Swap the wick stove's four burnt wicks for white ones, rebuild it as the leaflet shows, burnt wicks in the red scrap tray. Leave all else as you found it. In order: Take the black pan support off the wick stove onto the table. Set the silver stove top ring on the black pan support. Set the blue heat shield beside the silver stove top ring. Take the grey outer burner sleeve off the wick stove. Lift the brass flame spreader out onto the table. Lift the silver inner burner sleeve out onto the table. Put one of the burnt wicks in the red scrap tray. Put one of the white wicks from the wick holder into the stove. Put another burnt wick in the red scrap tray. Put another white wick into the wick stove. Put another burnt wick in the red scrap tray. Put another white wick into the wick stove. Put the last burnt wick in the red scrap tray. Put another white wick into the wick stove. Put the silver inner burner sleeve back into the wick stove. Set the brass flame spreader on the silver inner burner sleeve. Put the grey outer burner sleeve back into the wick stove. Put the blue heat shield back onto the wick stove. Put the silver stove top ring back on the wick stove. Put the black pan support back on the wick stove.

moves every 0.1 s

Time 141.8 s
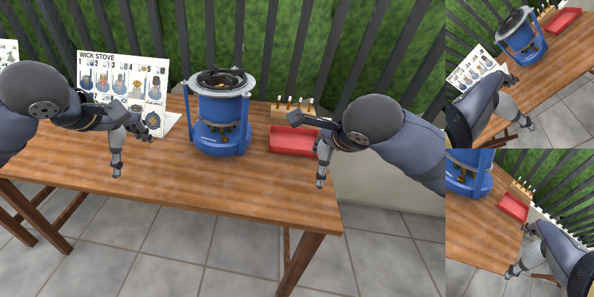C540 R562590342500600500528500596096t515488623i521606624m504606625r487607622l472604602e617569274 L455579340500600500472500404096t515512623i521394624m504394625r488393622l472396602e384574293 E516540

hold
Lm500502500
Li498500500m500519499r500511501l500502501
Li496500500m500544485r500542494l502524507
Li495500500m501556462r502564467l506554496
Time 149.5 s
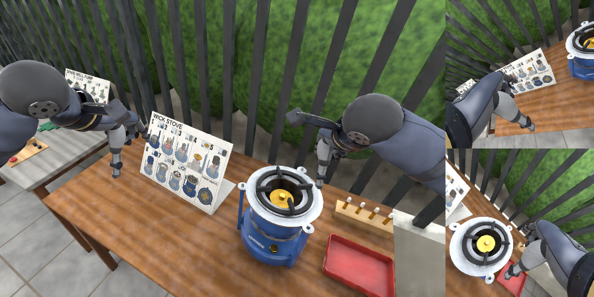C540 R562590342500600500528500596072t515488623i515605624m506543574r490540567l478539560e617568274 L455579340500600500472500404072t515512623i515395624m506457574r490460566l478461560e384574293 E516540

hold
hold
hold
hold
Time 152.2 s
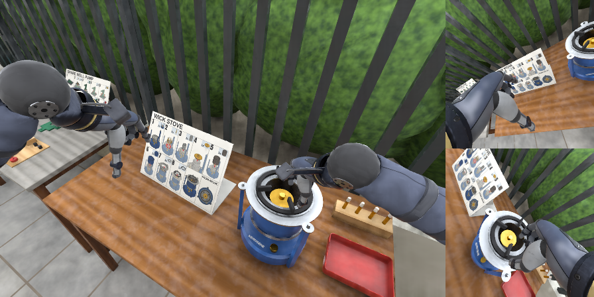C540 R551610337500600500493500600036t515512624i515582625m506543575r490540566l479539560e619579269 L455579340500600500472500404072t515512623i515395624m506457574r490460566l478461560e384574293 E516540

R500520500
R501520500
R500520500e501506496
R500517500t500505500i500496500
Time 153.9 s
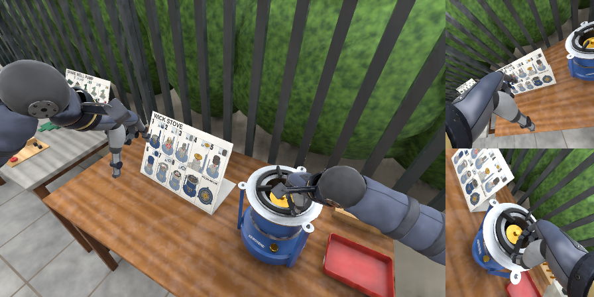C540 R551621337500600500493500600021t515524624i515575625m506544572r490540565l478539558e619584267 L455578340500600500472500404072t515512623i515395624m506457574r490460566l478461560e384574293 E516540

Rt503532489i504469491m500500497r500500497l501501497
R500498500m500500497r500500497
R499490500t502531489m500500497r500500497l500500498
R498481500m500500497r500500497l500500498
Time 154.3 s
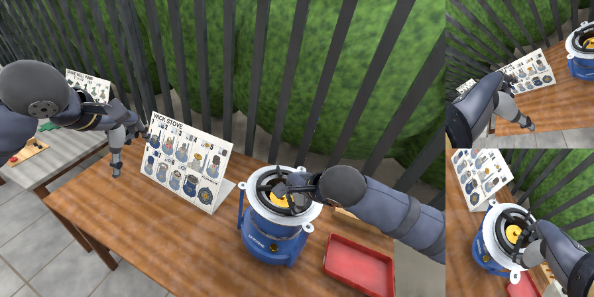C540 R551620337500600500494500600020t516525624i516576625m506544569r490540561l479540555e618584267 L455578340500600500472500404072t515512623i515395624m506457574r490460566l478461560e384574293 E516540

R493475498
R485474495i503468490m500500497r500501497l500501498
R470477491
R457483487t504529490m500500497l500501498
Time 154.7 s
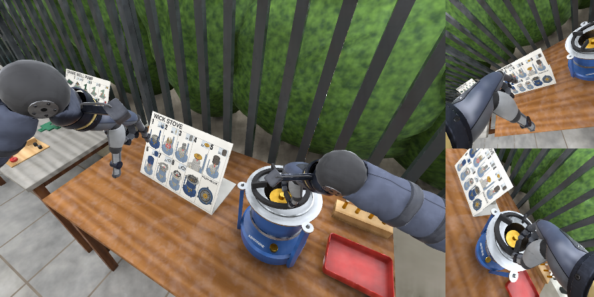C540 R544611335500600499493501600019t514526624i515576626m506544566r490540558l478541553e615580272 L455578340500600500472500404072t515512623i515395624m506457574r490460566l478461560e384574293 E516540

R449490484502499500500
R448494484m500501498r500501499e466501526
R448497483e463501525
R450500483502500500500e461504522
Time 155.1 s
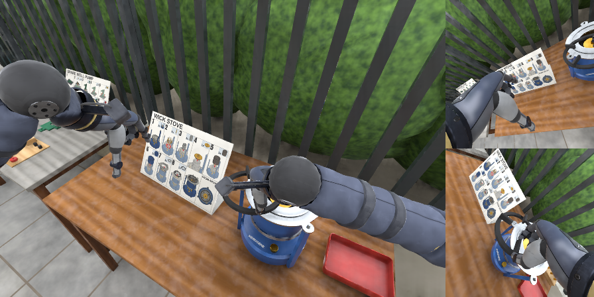C540 R522608329500600501493499600020t515526624i515576626m506544563r490541557l478541552e600581284 L455579340500600500472500404072t515512623i515395624m506457574r490460566l478461560e384574293 E516540

R455505485r500501499l500501499e463507517
R460510487502499500500e466508512
R464517488e470510508
R467524489e472513504
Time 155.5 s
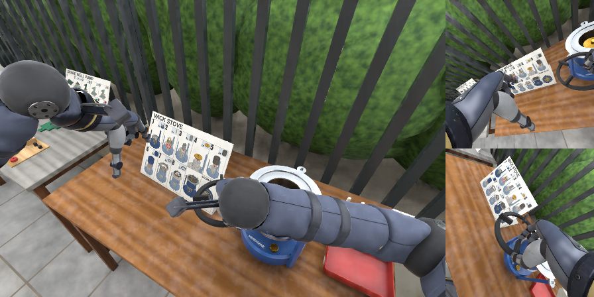C540 R504613323500600502492498600020t515526624i515576626m506545563r490542556l478542551e585585289 L455579340500600500472500404072t515512623i515395624m506457574r490460566l478461560e384574293 E516540

R470532490502500501500e475517500
R473539491e479520496
R477545492502499501500e483522493
R481548493e486522490
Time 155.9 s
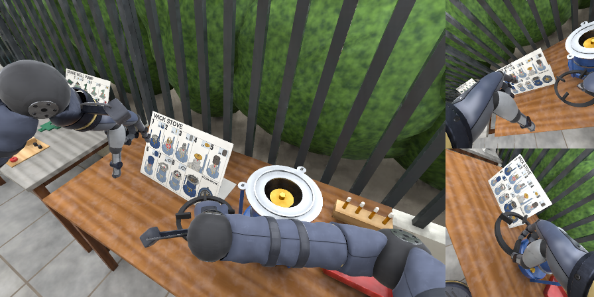C540 R492630320500600503491497600020t515526624i515576626m506545563r490542556l478542551e575593288 L455578340500600500472500404072t515512623i515395624m506457574r490460566l478461560e384574293 E516540

R486550494502499500500e489522489
R490551496
R493552497e493531479
R494551497502499501500e493537471
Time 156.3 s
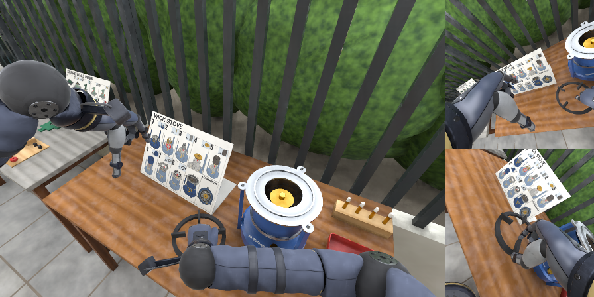C540 R487652318500600504491496599020t515526624i515576626m506545563r490542556l478542551e571604282 L455579340500600500472500404072t515512623i515395624m506457574r490460566l478461560e384574293 E516540

R496551497e493535470
R498549498e493529473
R500540499e493524475
R500528500502500500500e495519479
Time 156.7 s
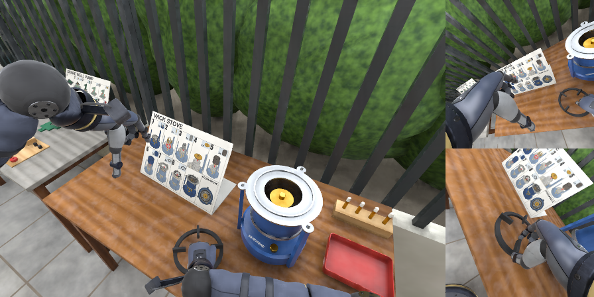C540 R486673317500600504490496599020t515526624i515576626m506545563r490542556l478542551e567617270 L455578340500600500472500404072t515512623i515395624m506457574r490460566l478461560e384574293 E516540

R501513500e497510487
hold
hold
R500499500
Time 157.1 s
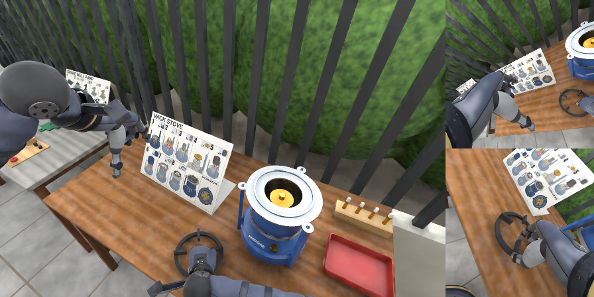C540 R486677317500600505490495599020t515526624i515576626m506545563r490542556l478542551e566619267 L455579340500600500472500404072t515512623i515395624m506457574r490460566l478461560e384574293 E516540

R500499500
R500498500502500501500
R500495499505500500500
R500493497507500499500
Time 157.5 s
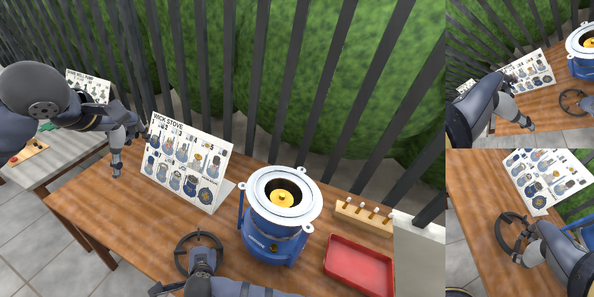C540 R486677317500600508490492599020t515526624i515576626m506545563r490542556l478542551e567620267 L455579340500600500472500404072t515512623i515395624m506457574r490460566l478461560e384574293 E516540

R500496497508500499500
R500500497508499500500
R500501498
hold
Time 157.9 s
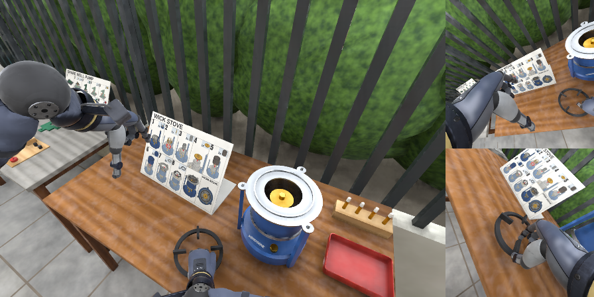C540 R486676317500599516489484598020t515526624i515576626m506545563r490542556l478542551e567621265 L455579340500600500472500404072t515512623i515395624m506457574r490460566l478461560e384574293 E516540

hold
hold
R500501499
R501503499
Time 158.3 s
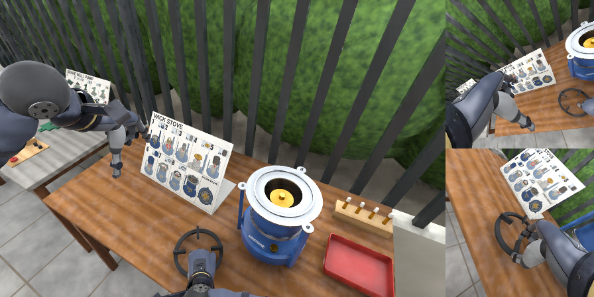C540 R486676317500599516489484598020t515526624i515576626m506545563r490542556l478542551e567621265 L455579340500600500472500404072t515512623i515395624m506457574r490460566l478461560e384574293 E516540

R501507499
R501509500
R500509500
R500507500500500500500t503522494i503475494r500501500
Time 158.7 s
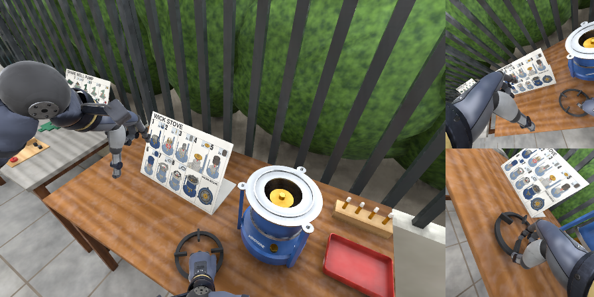C540 R486681317500599516489484598020t515526624i515576626m506545563r490542556l478542551e566622264 L455579340500600500472500404072t515512623i515395624m506457574r490460566l478461560e384574293 E516540

R500504500t501508499i501491499
R500501500t500499500i500501500r500499500
Rt500498500i500502500r500499500e499503496
R500501499t500498500i500504500
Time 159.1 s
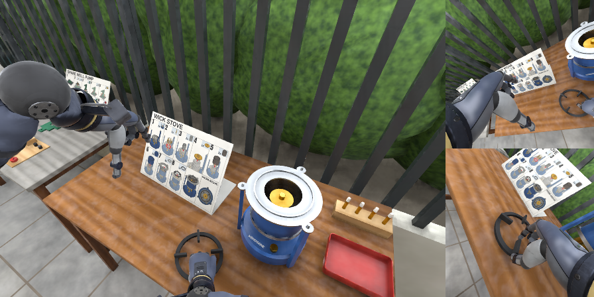C540 R486682317500599516489484598023t515523625i516578626m506545563r490542556l478542551e566622263 L455579340500600500472500404072t515512623i515395624m506457574r490460566l478461560e384574293 E516540

Rt500497500i500504500
Rt500488500i500508500m500499505r500499502l501498504
Rt500489500i500505500m500500506r500499506l500499503
Ri499500500m500500507l501498506
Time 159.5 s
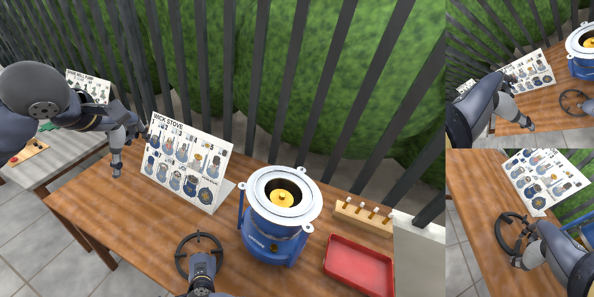C540 R486682317500599516489484598033t515517625i516584626m506544565r491541557l478541552e566623263 L455579340500600500472500404072t515512623i515395624m506457574r490460566l478461560e384574293 E516540

R500498500m500500506 L502499500t500496501i500509501
R500489500m500499505r500500502l500499502 L508498504499502498500t500488501i500517501
R501477500500501500500t500503500i500498500r500500504l500499503 L518498509498504496500t500489501i500516501e514505517
R503464501500504503500t500501500i501500500m500500502 L531504516496506494500t500487500i500513500e523512525
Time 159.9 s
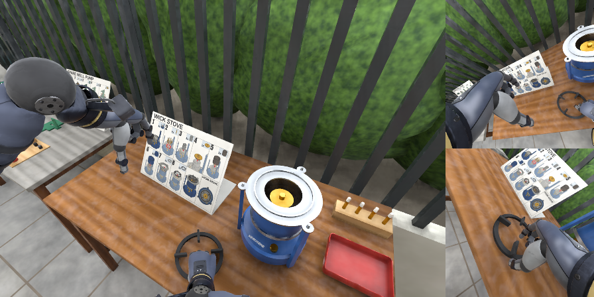C540 R486679317500599516489484598037t515511624i515583626m506543573r491541562l478540557e567622264 L457578342502600499470500405058t515505624i515407625m506457574r490460566l478461560e387575297 E516540

R505454501500506506500t500508499i501494499m500501500 L541512521495507492500t500488500
R509450502500507507500t500502500i500498500m500500501e512494506 L545519523495508491500t500487500i500506500
R513450503500508507500t500507499i500494499m500500499e513493506 L545522522495508491500t500498500i500502500
R518451503500509508500t500498500i500501500m500500501e515494504 L544523522495508491500t500492500i500510500m500500499r500499499l501500499
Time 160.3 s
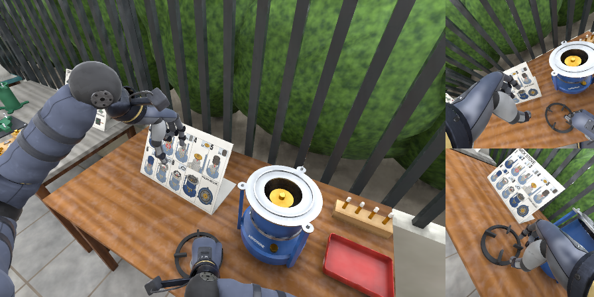C540 R489657317492598517501483599030t515516624i515579625m506544574r491541566l478539559e572620265 L477585351514598489458496409038t515490624i515418625m506457574r490460566l478461560e400584307 E516540

R522453504500509508500e517495503 L544523522495508491500t500498500i500503500m500500501r500499500l501500500
R528456505500508507500e520494501 L543524522496508491500t500496500
R532460506500508507500e523494499 L543525522496508490500t500497500i500503500m500500501
R537464507500508508500e527493497 L543526522495508490500t500499500i500499500
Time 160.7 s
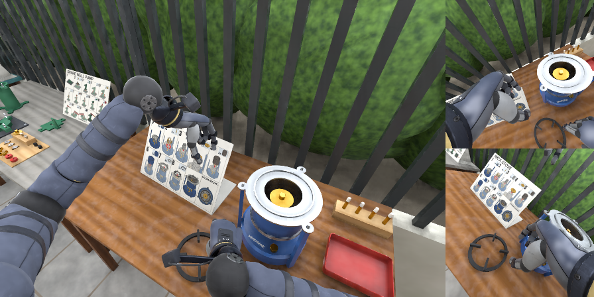C540 R500637319483597519515484597032t515515624i515579625m506544575r491541566l479539559e580617266 L496595360525595479446496416033t515487624i515422625m506457575r490459566l479461560e415593312 E516540

R540467508500508508500e530493495 L543527522495508491500t500499500
R544471509500508508500e532492491 L543527522496507491500
R546475509500508508500e533492487 L542529522496507490500
R547479509500508508500e534492484 L540531521495508490500
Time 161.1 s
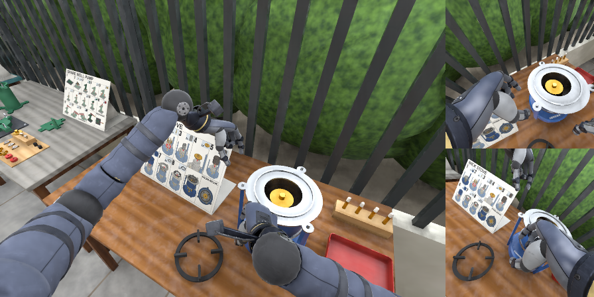C540 R518624323473594522529486595032t515515624i515579625m506544575r491541566l479539559e594614262 L515607369534588468436497423032t515486624i515421625m506457575r490459566l479461560e430598316 E516540

R548482509500508507500e534491482 L537531520495507491500
R550484509500508507500e534490479 L527528515497505493500
R551486509500509508500e533489477 L516522509498504495500
R550487509501509508500e532488475 L506513504499502497500
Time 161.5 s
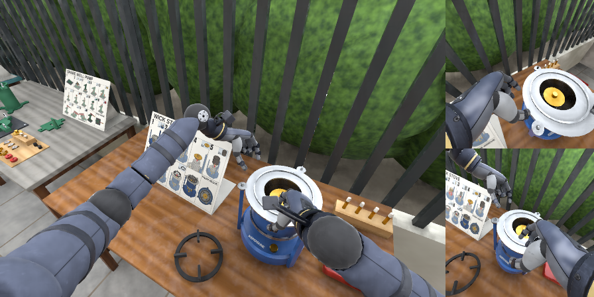C540 R539617327466591525542491590032t515515624i515579625m506544575r491541566l479539559e608610253 L527618375539582459429499430032t515486624i515421625m506457575r490459566l479461560e443600317 E516540

R550488509501508508500
R551491509500508508500
R551494509500508508500
R548500509501508507500
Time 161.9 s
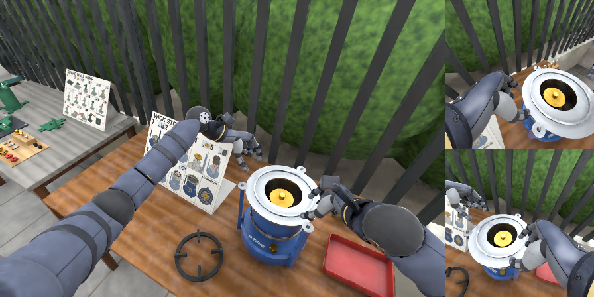C540 R561613331458586530553496585032t515515624i515579625m506544575r491541566l479539559e620604242 L528619375540582459429500430032t515486624i515421625m506457575r490459566l479461560e444600318 E516540

R542507508501507506500
R529513506500506505500
R516516503500504504500e504499487
R506512501500503502500
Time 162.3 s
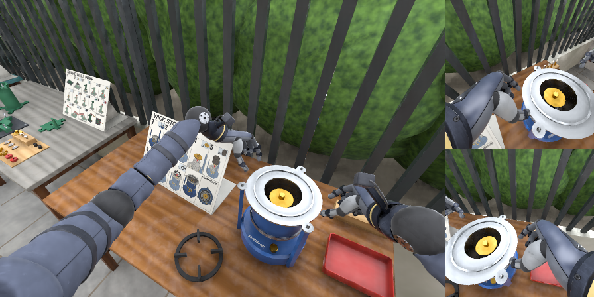C540 R574618334454582534560500580032t515515624i515579625m506544575r491541566l479539559e624602233 L528619375540582459429500430032t515486624i515421625m506457575r490459566l479461560e444600318 E516540

hold
hold
hold
hold
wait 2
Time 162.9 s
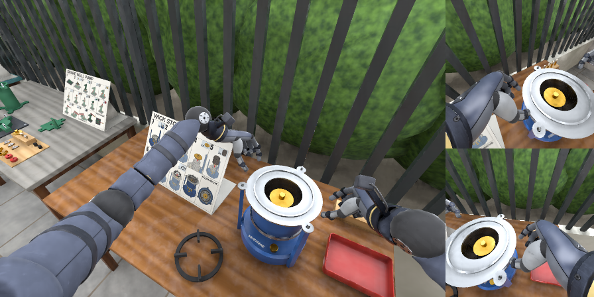C540 R574619334455582535561500579032t515515624i515579625m506544575r491541566l479539559e624603232 L528619375540582459429500430032t515486624i515421625m506457575r490459566l479461560e444600317 E516540

R500507500 L500507500
R500514501 L499515501
R499520501500499500500 L499520501500499500500
R499521501 L500520500
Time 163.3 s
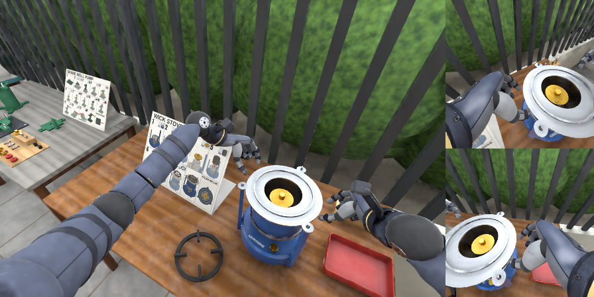C540 R574623334454582535561500579032t515515624i515579625m506544575r491541566l479539559e623604231 L528623375540582459429500430032t515486624i515421625m506457575r490459566l479461560e444602316 E516540

R499521501 L501521498
R498519501 L503519497
R496513503 L505512496
R494506504 L505506495
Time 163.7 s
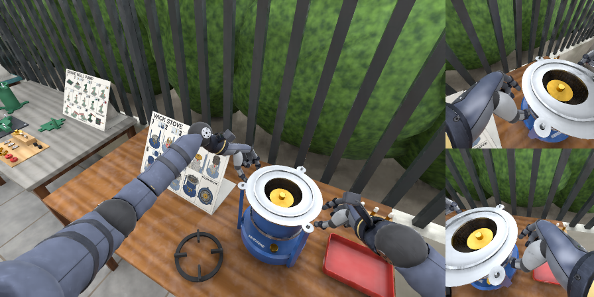C540 R573632335454582535560500580032t515515624i515579625m506544575r491541566l479539559e621607230 L529632374540582459429500429032t515486624i515421625m506457575r490459566l479461560e445605314 E516540

R494502504 L505502495
R495500504 L504500496
L502499497
hold
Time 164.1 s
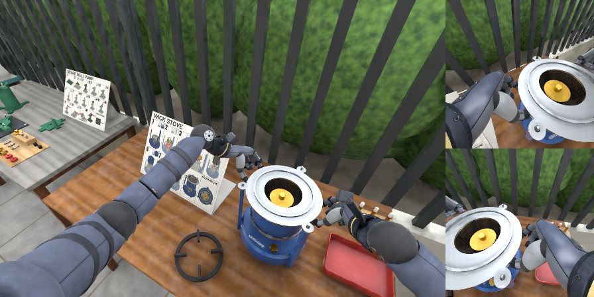C540 R571632337454582535560500580032t515515624i515580625m506544575r491541566l479539559e619609232 L530632373540582459429500429032t515486624i515421625m506457575r490459566l479461560e445606314 E516540

hold
L500500500
R499498500 L500499500
R499492500 L500492500
R499484500i500499500 L500484500
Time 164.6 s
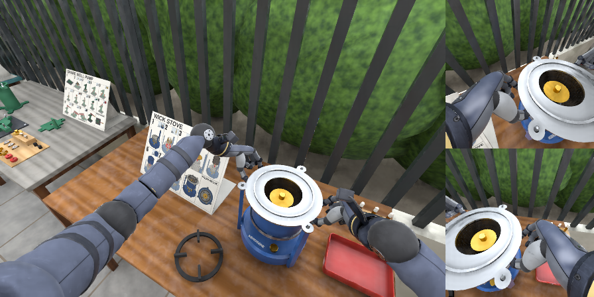C540 R571630337454582534560500580033t515514624i515580625m506544575r491541566l479539559e619609232 L530630373540582459429500429032t515486624i515421625m506457575r490459566l479461560e445605314 E516540

R499474500i500499500e506491508 L499474500
R497469498e506489511 L496468498i499500500
R488469496 L488469495
R478474493 L479474492
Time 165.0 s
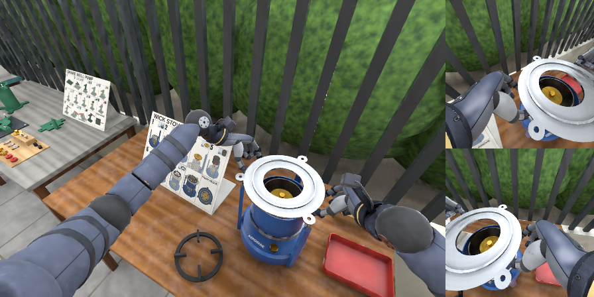C540 R568618336454582535561500580033t514514624i515579625m506544575r491541566l479539559e621605236 L527618372540582460429500429033t514486624i514420625m506457575r490459566l479461560e442602316 E516540

R469482491i500499500 L469482490
R463488489t501500501 L464488488
R460494488500499500500 L461494487i501501501
R461497488 L461496487t502500500
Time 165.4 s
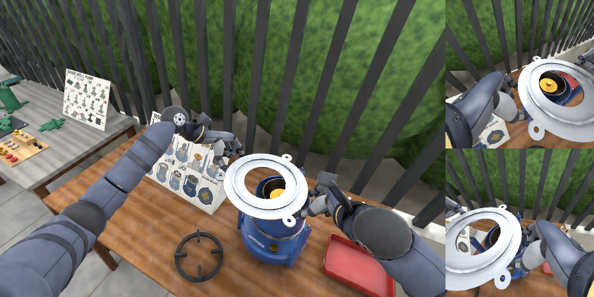C540 R553614331454582534560500580033t514513625i515579625m506544575r491541566l479539559e615609243 L512614367541582460430500429033t514486624i514420626m506457575r490459566l479461560e430603312 E516540

R461499488e478511518 L461500487499500500500
R461501488t502501500e477511518 L462502487
R460504488e474512516 L462504487
R460507488t502502500i500500501 L462506487500500500500
